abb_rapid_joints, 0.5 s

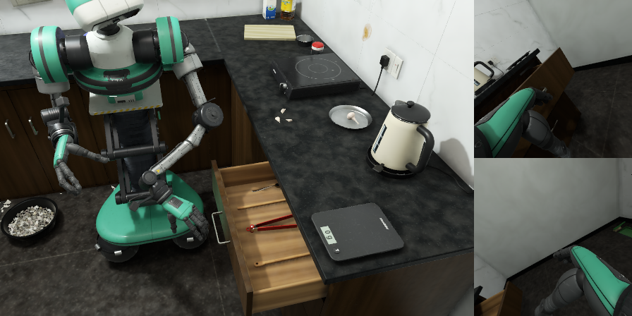R joints 22 4 -12 129 8 -73 74, 556 -76 363, 48 73 -48, 83 -55 -2, 96, tips 15 -12 123, 21 106 124, 4 106 125, -13 107 122, -28 104 102. L joints 49 21 -66 79 -10 -92 104, 588 162 66, 24 18 -95, -62 -73 -29, 96, tips 15 12 123, 21 -106 124, 4 -106 125, -13 -107 122, -28 -104 102. Torso joints 205. Camera 1357 150 1052, -74 17 -66, 23 97 0
T_ROB_R: MoveAbsJ [21.7,4.2,-11.8,129.3,7.6,-73.0,74.2], vmax, fine, tool0;
T_ROB_R: g_MoveTo 96.0;
T_ROB_R: Set_thumb [15.0,-12.0,123.1];
T_ROB_R: Set_index [21.1,105.6,124.2];
T_ROB_R: Set_middle [3.9,106.3,125.3];
T_ROB_R: Set_ring [-12.5,106.7,121.6];
T_ROB_R: Set_little [-28.1,104.4,102.2];
T_ROB_L: MoveAbsJ [48.9,20.5,-65.6,79.1,-9.9,-91.5,104.4], vmax, fine, tool0;
T_ROB_L: g_MoveTo 96.0;
T_ROB_L: Set_thumb [15.0,12.0,123.1];
T_ROB_L: Set_index [21.1,-105.7,124.2];
T_ROB_L: Set_middle [4.0,-106.2,125.3];
T_ROB_L: Set_ring [-12.6,-106.9,121.5];
T_ROB_L: Set_little [-28.1,-104.4,102.2];
Set_torso [204.7];

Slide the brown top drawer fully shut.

T_ROB_R: MoveAbsJ [21.7,4.2,-11.8,129.3,7.7,-73.0,74.2], vmax, fine, tool0;
T_ROB_L: MoveAbsJ [48.5,19.8,-65.8,76.3,-11.0,-89.9,105.6], vmax, fine, tool0;
T_ROB_L: Set_thumb [15.0,11.9,123.1];
